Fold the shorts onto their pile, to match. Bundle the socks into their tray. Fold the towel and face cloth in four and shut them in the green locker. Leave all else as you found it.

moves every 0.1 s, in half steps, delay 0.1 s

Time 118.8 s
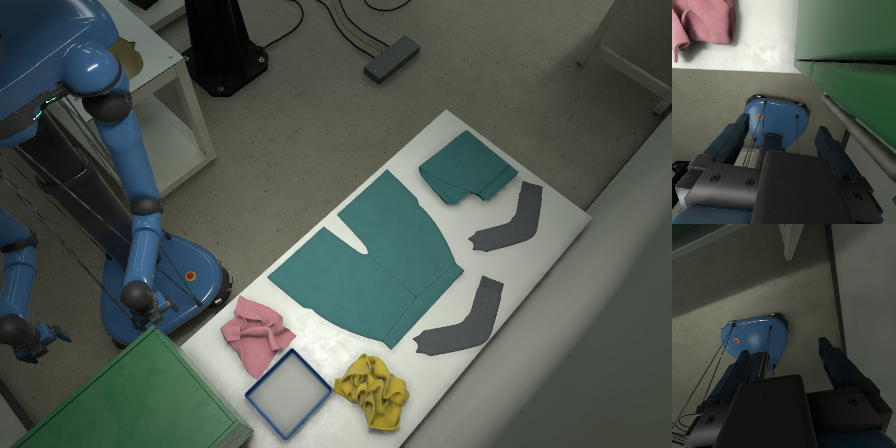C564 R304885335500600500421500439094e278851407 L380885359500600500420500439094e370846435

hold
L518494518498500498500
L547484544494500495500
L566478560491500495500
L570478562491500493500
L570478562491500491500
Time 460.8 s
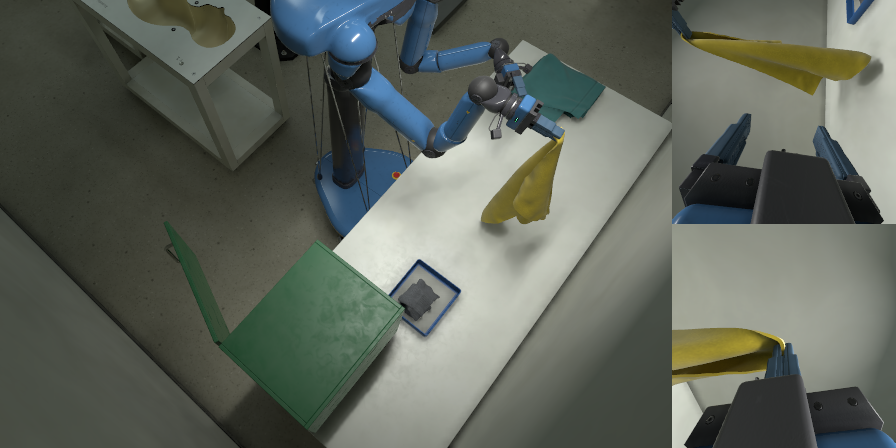C566 R634780434584513447511401493003e564849474 L641860519520507402498600507090e555883588

hold
hold
hold
hold
hold
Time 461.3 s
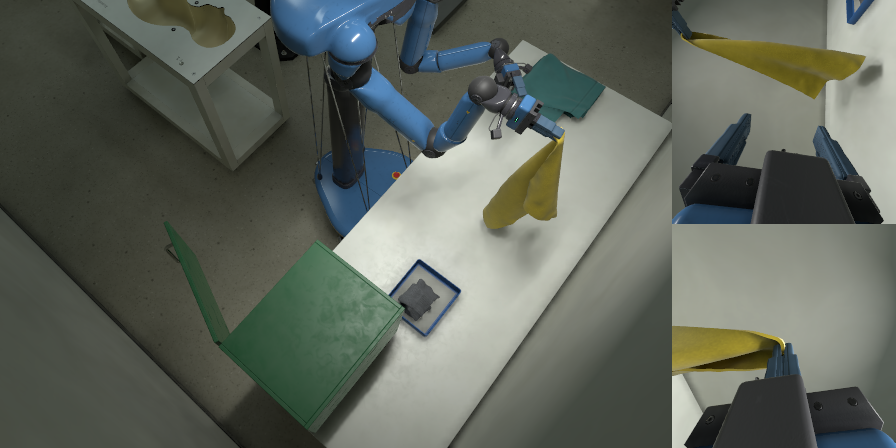C566 R634780434584513447511401493003e564849474 L641860519520507402498600507090e555883588

hold
hold
hold
hold
hold
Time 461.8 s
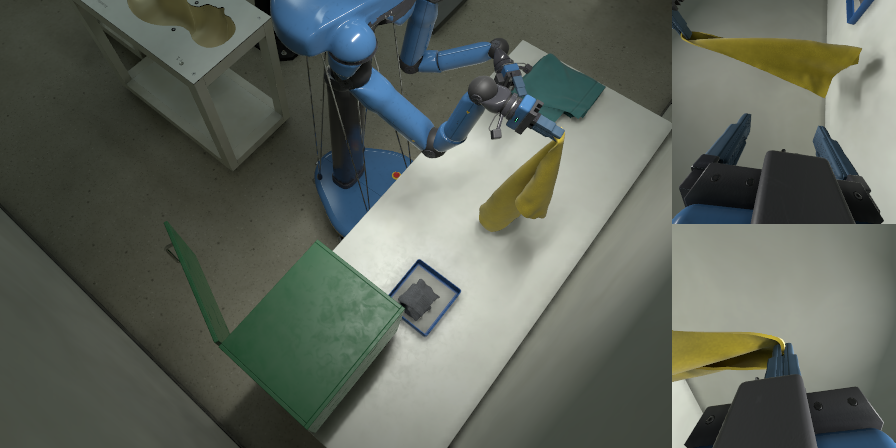C566 R634780434584513447511401493003e564849474 L641860519520507402498600507090e555883588

hold
hold
hold
hold
hold
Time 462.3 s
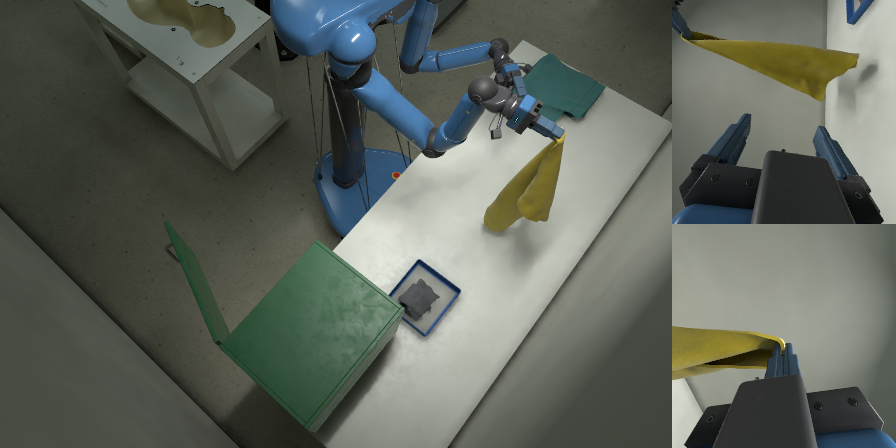C566 R634780434584513447511401493003e564849474 L641860519520507402498600507090e555883588

hold
hold
hold
hold
hold
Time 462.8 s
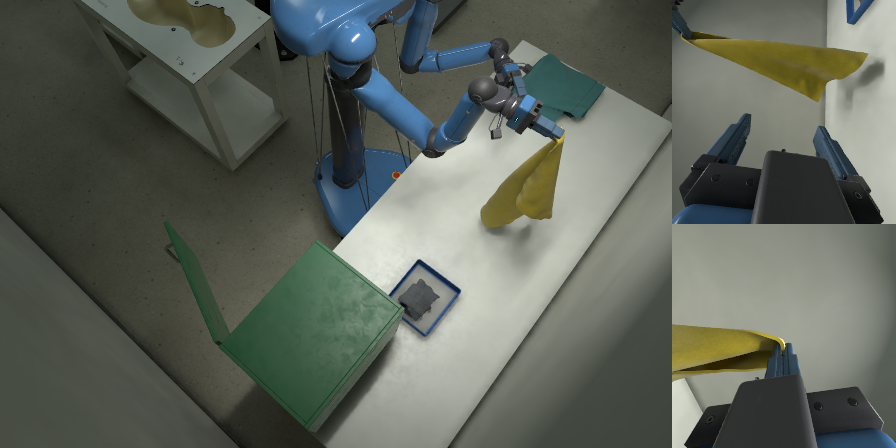C566 R634780434584513447511401493003e564849474 L641860519520507402498600507090e555883588

hold
hold
hold
hold
hold
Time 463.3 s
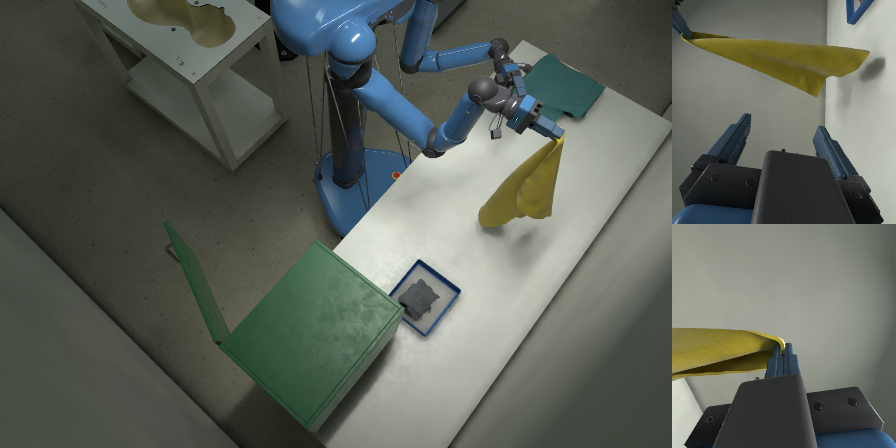C566 R634780434584513447511401493003e564849474 L641860519520507402498600507090e555883588

hold
hold
hold
hold
hold
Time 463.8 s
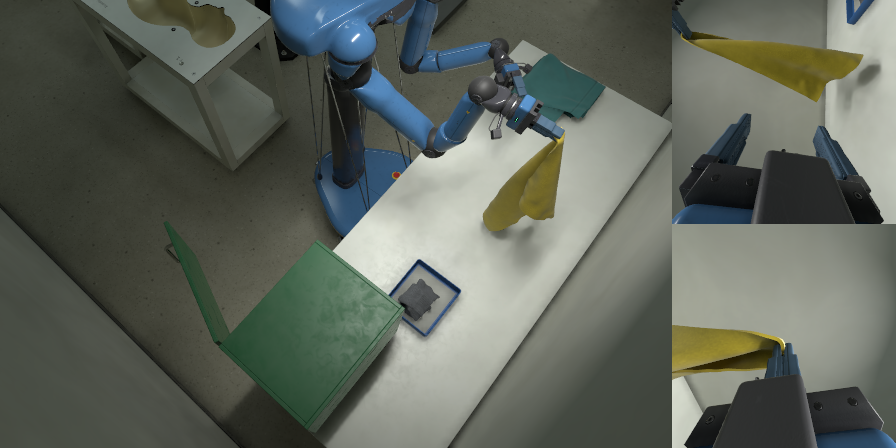C566 R634780434584513447511401493003e564849474 L641860519520507402498600507090e555883588

hold
hold
hold
hold
hold
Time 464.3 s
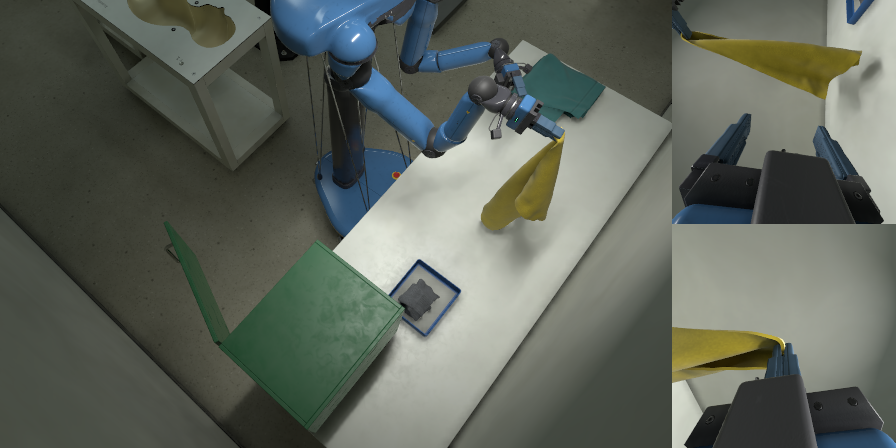C566 R634780434584513447511401493003e564849474 L641860519520507402498600507090e555883588

hold
hold
hold
hold
hold
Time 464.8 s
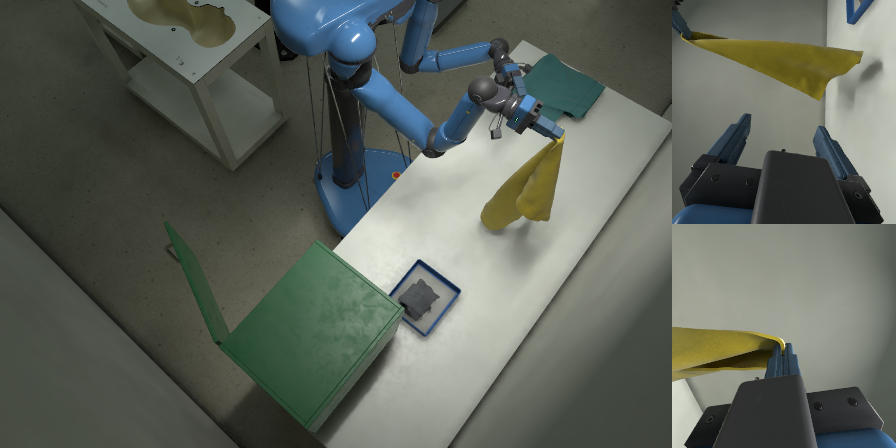C566 R634780434584513447511401493003e564849474 L641860519520507402498600507090e555883588

hold
hold
hold
hold
hold
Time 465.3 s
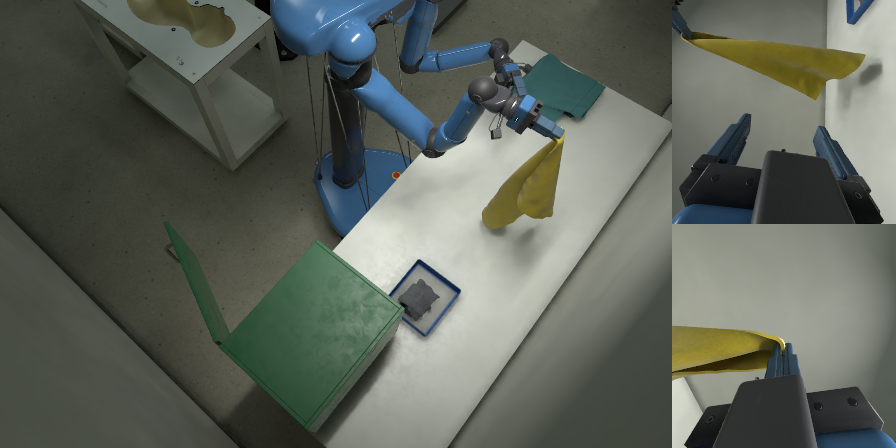C566 R634780434584513447511401493003e564849474 L641860519520507402498600507090e555883588

hold
hold
hold
hold
R500498500498498498500
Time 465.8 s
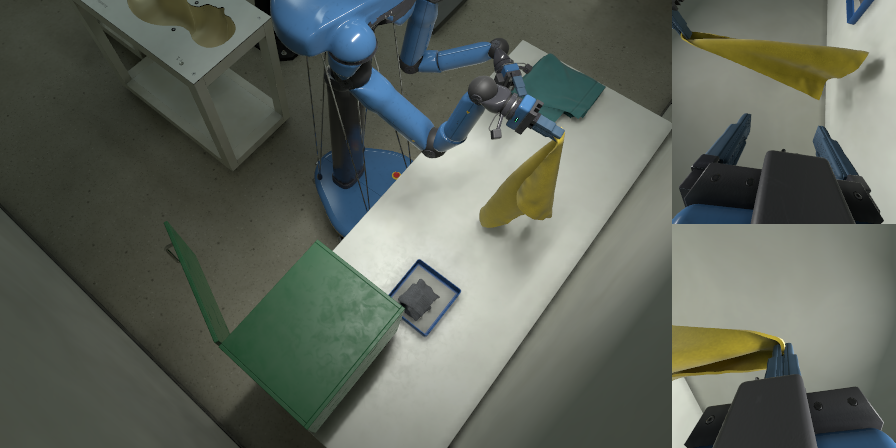C566 R634780434584513447511401493003e564849474 L641860519520507402498600507090e555883588

R501498504498494498500 L501502504
R500498510500488500500 L502506511
R502498513500484500500 L502508513
R502498513500482500500 L500508512
R502498513500482500500 L502506513502502500500
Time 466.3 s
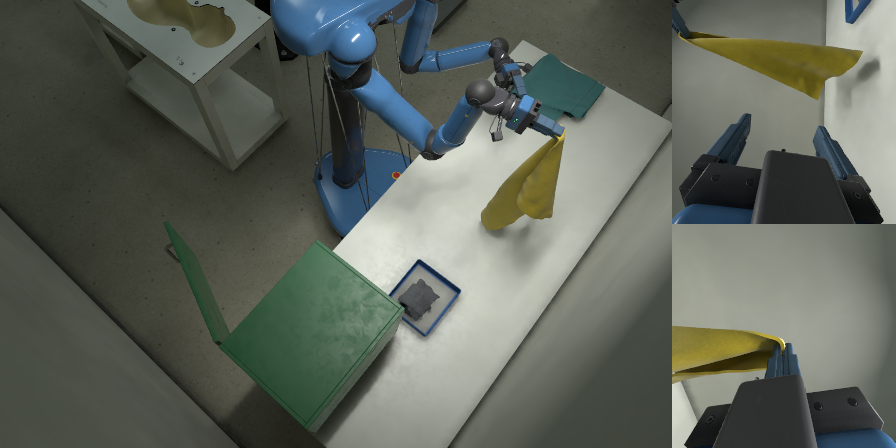C566 R634779436590513458512401495003e563849471 L641861521520507402498600507090e554882587

R501496515500482498500 L502506513
R503496517500480498500 L504508513
R501498516500478500500 L503510515
R501496516500478500500 L503510517
R501496516500478500500 L503510517502500500500
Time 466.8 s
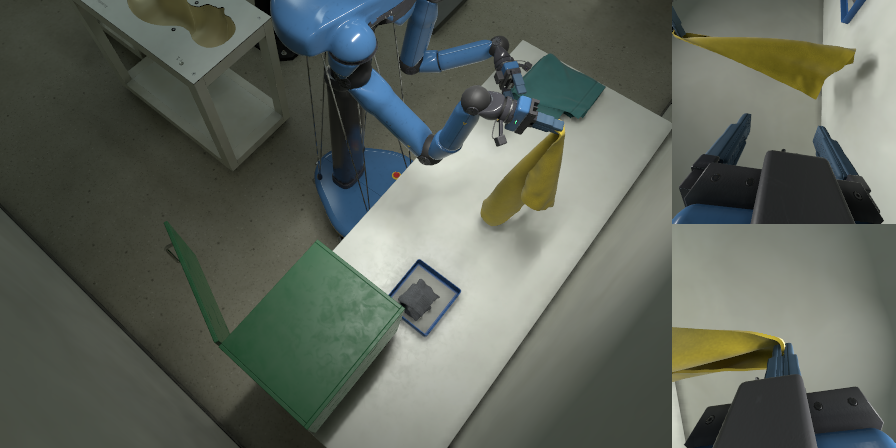C566 R635779440596512474512401497003e561849466 L642864525519508402498600508090e555882587

R502496519500476500500 L503510517
R502498521500474498500 L502510519
R500498520498474498500 L502512519
R500496520498474500500 L504512519502500500500
R500496520500472500500 L505512517
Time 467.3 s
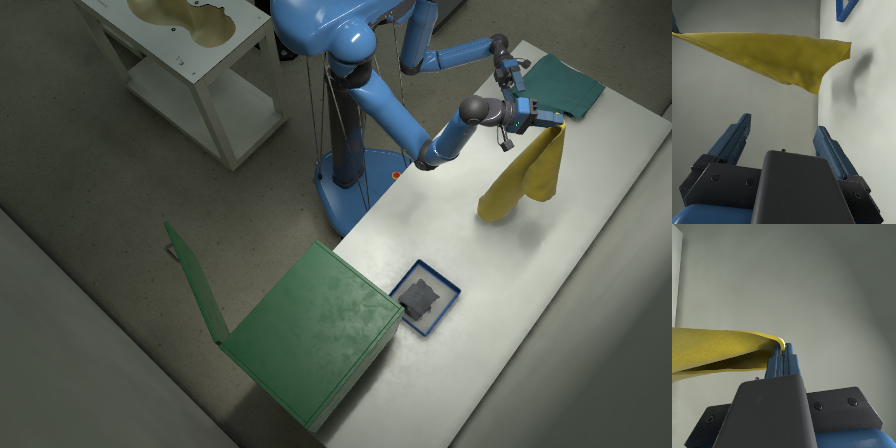C566 R636778446599512500512401500003e558848461 L643867531519510402498600510090e555883586

R500498520500472500500 L504512519
R500496520500474498500 L502512519
R498496520500474498500 L502510519502500500500
R498498520500476500500 L503510517
R499498518500476500500 L503510517
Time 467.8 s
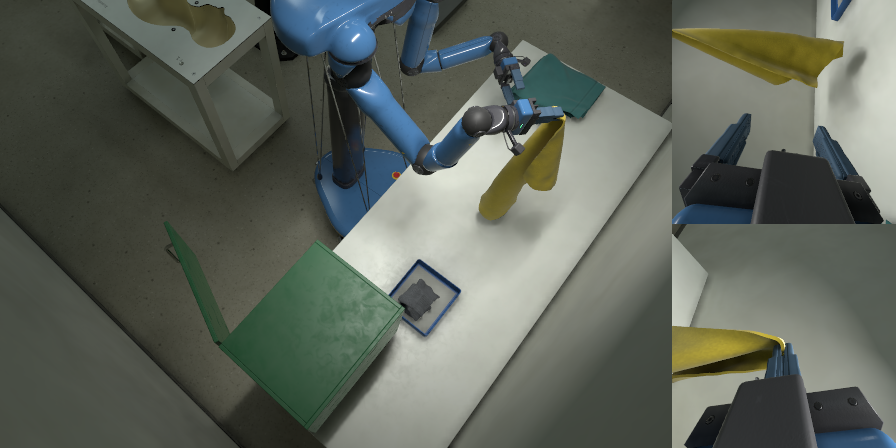C566 R635778451597512522511401502003e556846456 L644870535519511402498599510090e555883585

R499496518500478500500 L503510515
R499496516500480500500 L503510515502500500500
R499498516500480500500 L503508515
R497498514500480500500 L504508513
R498498512500482500500 L504508513
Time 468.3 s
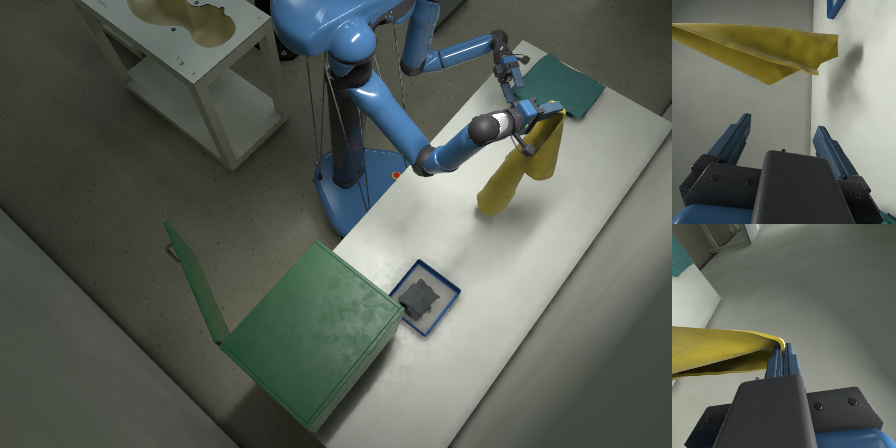C566 R635777456590512541511401505003e557843453 L645873539519511403497599511090e556883585

R498498512500484500500 L502506513
R499498514500484500500 L502506513
R497498514498484498500 L502506511502500500500
R498498508 L501504506
R500498502500498500500
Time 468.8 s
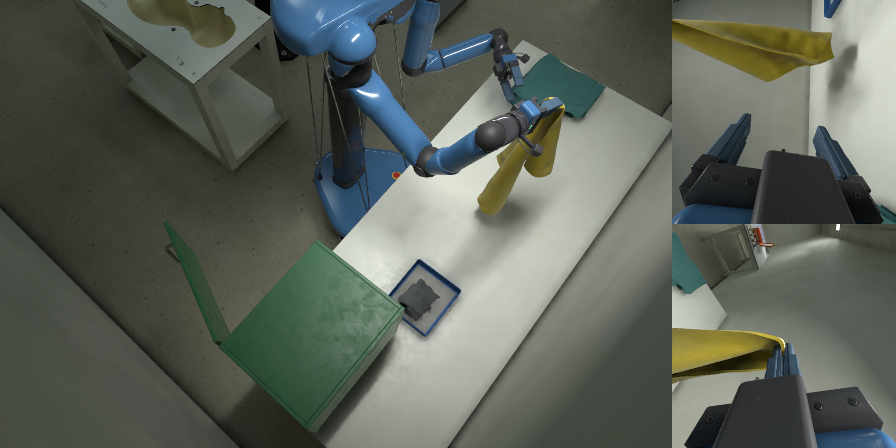C566 R635777459584511553509401506003e557841452 L646875542519512403497599512090e557883585

hold
hold
hold
hold
hold
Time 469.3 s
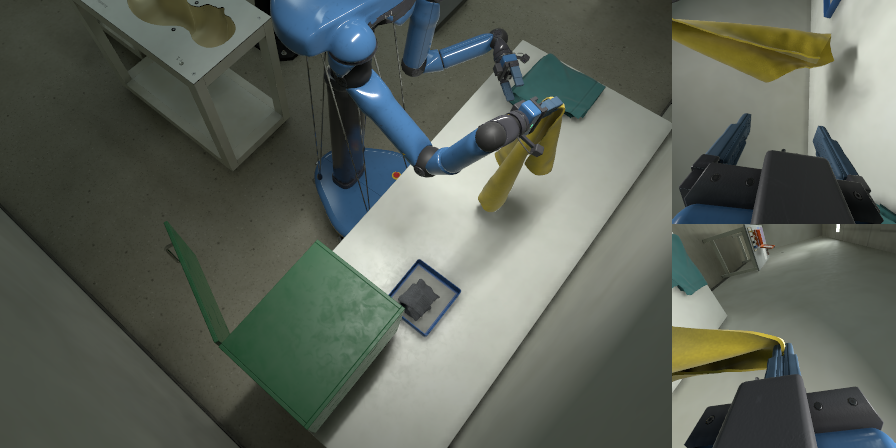C566 R635777459584512553510401506003e557841452 L646875542519512403497599512090e557883585

hold
hold
hold
hold
hold
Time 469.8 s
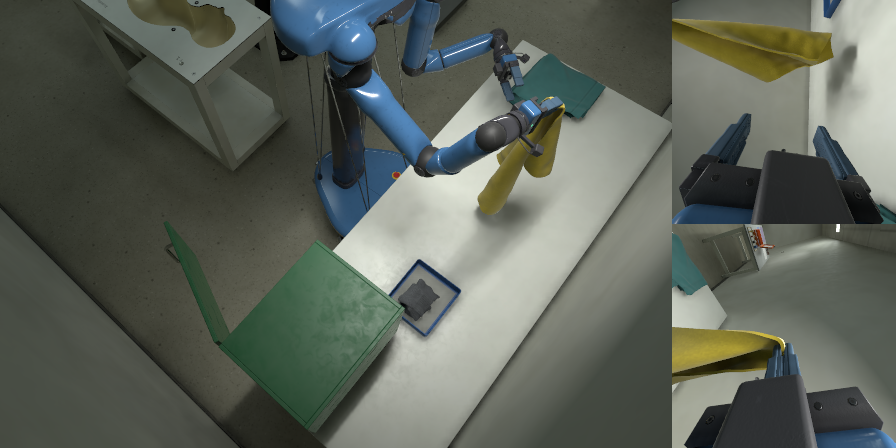C566 R635777459584512553510401506003e557841452 L646875542519512403497599512090e557883585

hold
hold
hold
hold
hold
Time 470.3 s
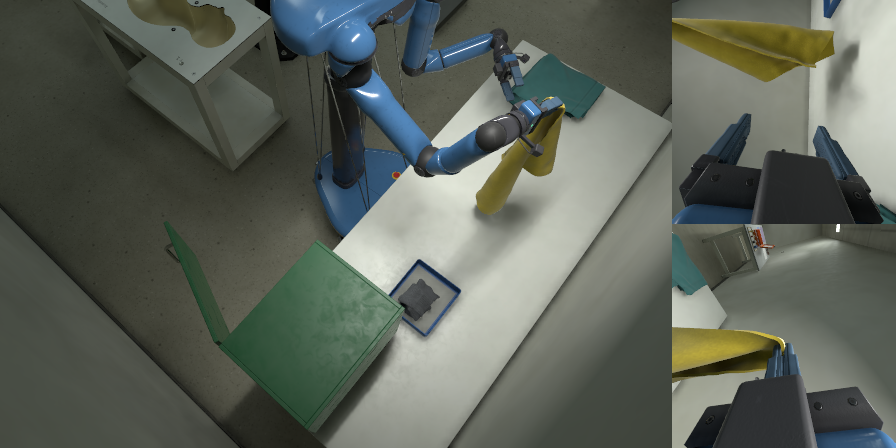C566 R635777459584512553510401506003e557841452 L646875542519512403497599512090e557883585

hold
hold
hold
hold
hold
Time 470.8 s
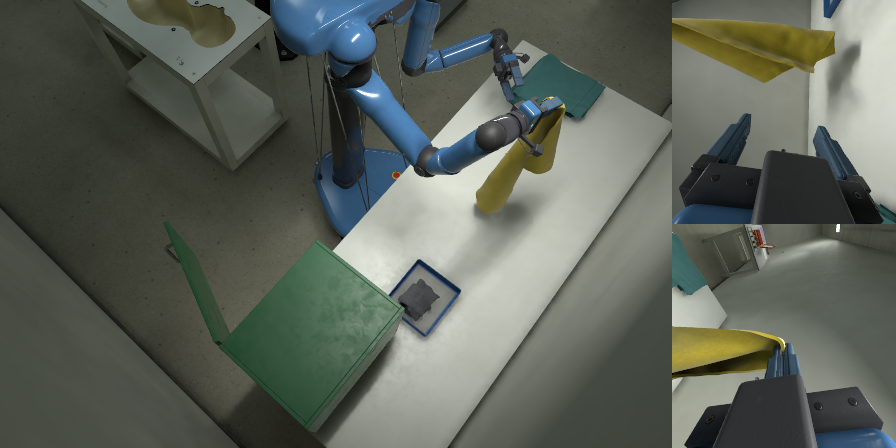C566 R635777459584512553510401506003e557841452 L646875542519512403497599512090e557883585

hold
hold
hold
hold
hold
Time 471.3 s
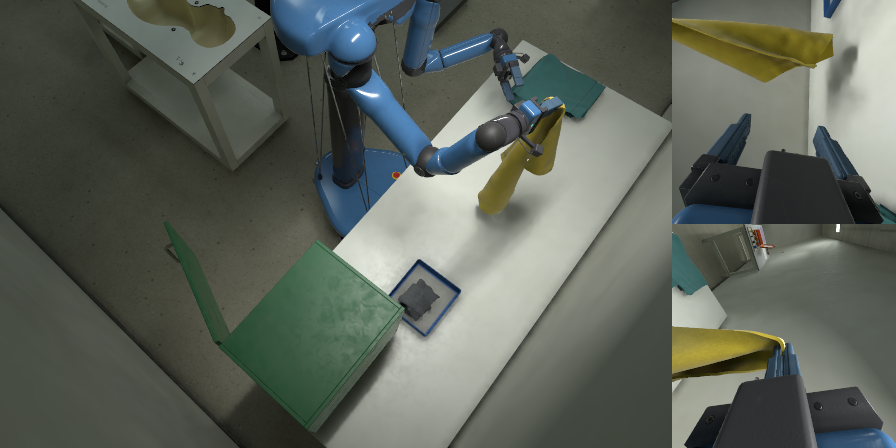C566 R635777459584512553510401506003e557841452 L646875542519512403497599512090e557883585

hold
hold
hold
hold
hold
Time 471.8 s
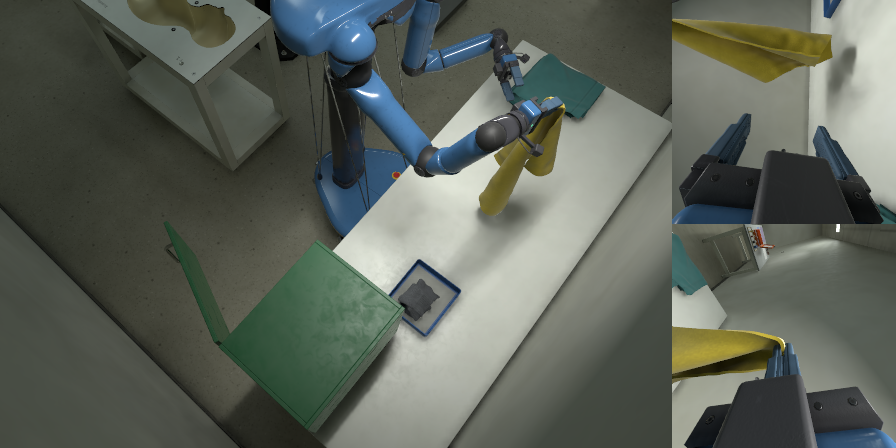C566 R635777459584512553510401506003e557841452 L646875542519512403497599512090e557883585

hold
hold
hold
hold
hold
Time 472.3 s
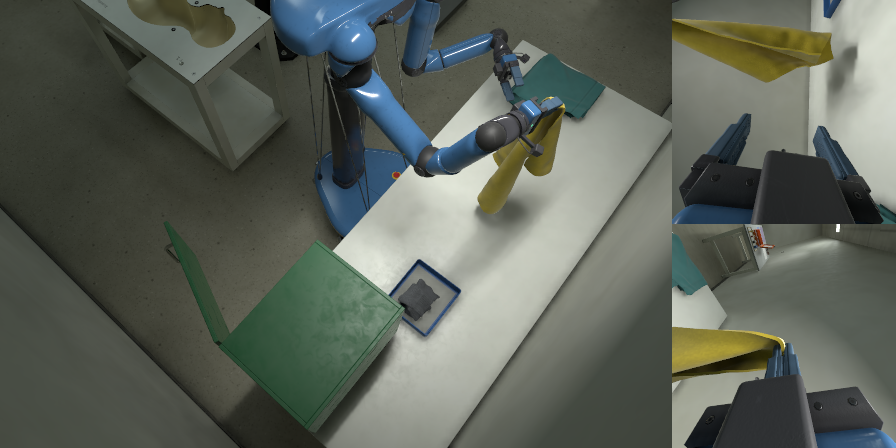C566 R635777459584512553510401506003e557841452 L646875542519512403497599512090e557883585

hold
hold
hold
hold
hold
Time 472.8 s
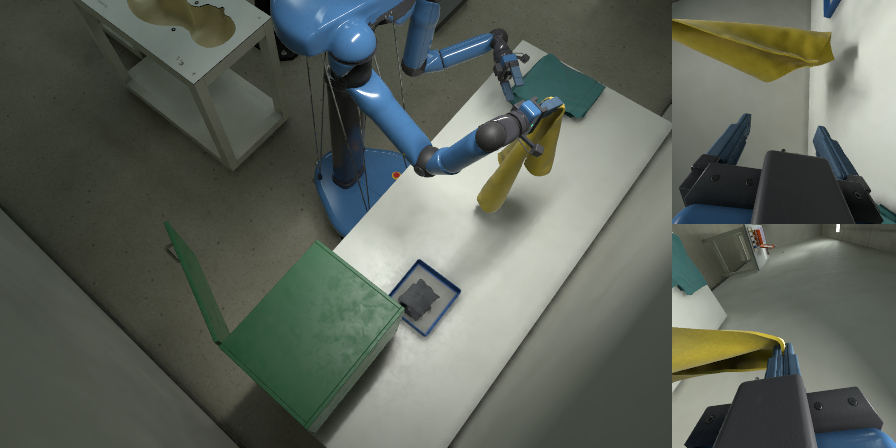C566 R635777459584512553510401506003e557841452 L646875542519512403497599512090e557883585

hold
hold
hold
hold
hold
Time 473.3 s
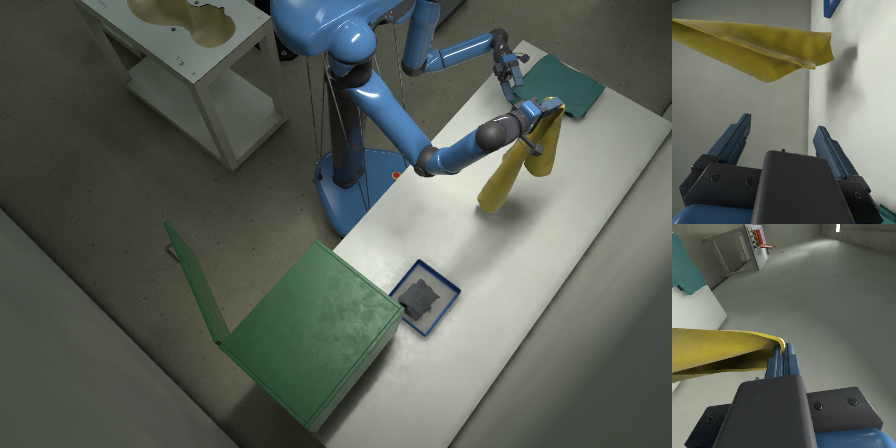C566 R635777459584512553510401506003e557841452 L646875542519512403497599512090e557883585

hold
hold
hold
hold
hold
